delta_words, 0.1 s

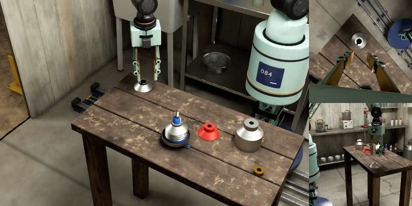R -37 1019 1424, 1 100 -1, 99 -1 10, 59. Camera 1124, 0 64 77, 100 0 0

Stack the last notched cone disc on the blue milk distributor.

R left 16 down 22 away 40 tipaway 1 cw 10 tipleft 1
